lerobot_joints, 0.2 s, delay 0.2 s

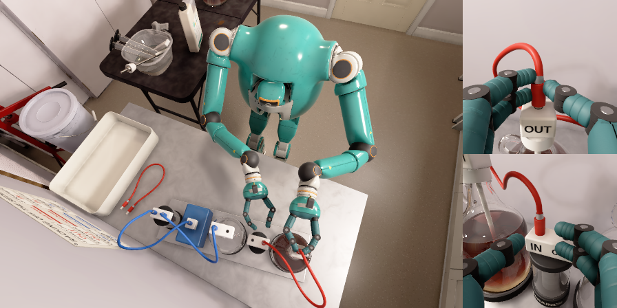R joints 59 11 -43 85 -10 -43 138, 639 129 180, 86 48 -17, 49 -87 2, 30, tips 0 -24 146, 12 23 147, -12 23 147. L joints 48 41 -22 107 -15 -58 145, 676 255 291, 99 12 1, 12 -99 -4, 6, tips 0 11 144, 12 -11 146, -12 -13 147. Torso joints 470. Base. Camera 746 148 1006, -35 -24 -90, -37 92 -10
{"right_j1.pos": 59.5, "right_j2.pos": 10.6, "right_j3.pos": -42.6, "right_j4.pos": 85.2, "right_j5.pos": -9.7, "right_j6.pos": -42.8, "right_j7.pos": 137.7, "right_grip.pos": 24, "right_thumb_x.pos": 0.0, "right_thumb_y.pos": -24.2, "right_thumb_z.pos": 145.8, "right_index_x.pos": 11.5, "right_index_y.pos": 22.9, "right_index_z.pos": 147.0, "right_middle_x.pos": -11.5, "right_middle_y.pos": 23.2, "right_middle_z.pos": 146.8, "left_j1.pos": 47.6, "left_j2.pos": 40.5, "left_j3.pos": -21.8, "left_j4.pos": 106.8, "left_j5.pos": -14.8, "left_j6.pos": -57.6, "left_j7.pos": 145.0, "left_grip.pos": 5, "left_thumb_x.pos": 0.0, "left_thumb_y.pos": 11.1, "left_thumb_z.pos": 144.2, "left_index_x.pos": 11.5, "left_index_y.pos": -11.4, "left_index_z.pos": 146.3, "left_middle_x.pos": -11.5, "left_middle_y.pos": -13.4, "left_middle_z.pos": 146.8, "t1.pos": 470.0, "forward.pos": 0.0, "left.pos": 0.0, "turn_left.pos": 0.0}

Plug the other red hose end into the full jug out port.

{"right_j1.pos": 60.2, "right_j2.pos": 10.6, "right_j3.pos": -42.4, "right_j4.pos": 85.1, "right_j5.pos": -9.4, "right_j6.pos": -43.0, "right_j7.pos": 137.5, "right_grip.pos": 24, "right_thumb_x.pos": 0.0, "right_thumb_y.pos": -23.9, "right_thumb_z.pos": 145.7, "right_index_x.pos": 11.5, "right_index_y.pos": 23.1, "right_index_z.pos": 146.9, "right_middle_x.pos": -11.5, "right_middle_y.pos": 22.9, "right_middle_z.pos": 146.8, "left_j1.pos": 46.4, "left_j2.pos": 40.1, "left_j3.pos": -22.1, "left_j4.pos": 106.0, "left_j5.pos": -15.0, "left_j6.pos": -57.1, "left_j7.pos": 145.3, "left_grip.pos": 0, "left_thumb_x.pos": 0.0, "left_thumb_y.pos": -29.4, "left_thumb_z.pos": 111.7, "left_index_x.pos": 11.5, "left_index_y.pos": 23.8, "left_index_z.pos": 124.3, "left_middle_x.pos": -11.5, "left_middle_y.pos": 23.5, "left_middle_z.pos": 124.3, "t1.pos": 468.2, "forward.pos": 0.0, "left.pos": -0.1, "turn_left.pos": 0.0}
